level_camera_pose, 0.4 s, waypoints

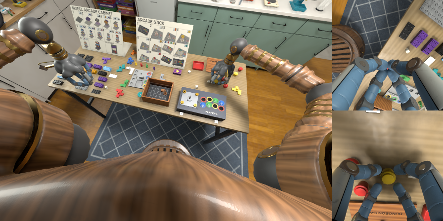R 397 689 565, 0 100 0, -55 0 83, 41, tips 0 -31 179, 31 0 179, 0 30 178, -31 0 178. L -460 532 421, 0 100 0, -89 0 45, 5, tips 0 12 178, 13 0 177, 0 -12 178, -11 0 178. Base. Camera 1520, 1 91 41, 100 -1 0
R599672391500600500445500583041t500500500i500500500m500500500r500500500 L385633355500600500411500545005t500500500i500500500m500500500r500500500 B500500500

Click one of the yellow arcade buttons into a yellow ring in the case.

R599673391500600500445500583036t500504500i496500500m500497500r503500500 L385633355500600500411500546000t500498499i498500500m500503499r503500498
